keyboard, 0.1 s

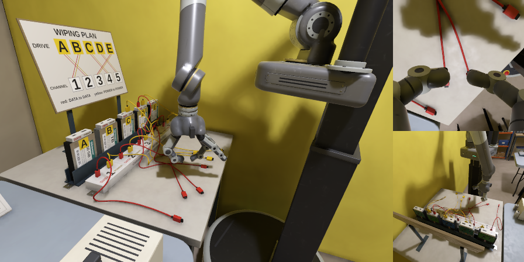R -5 362 587, 4 100 5, 96 -5 27, 21, tips 0 -23 158, 30 125 157, 0 21 160, -30 125 157. Base. Camera 454, 3 39 92, 100 -8 0

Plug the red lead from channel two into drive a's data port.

> d13 f7 s12 q5 l1 x1
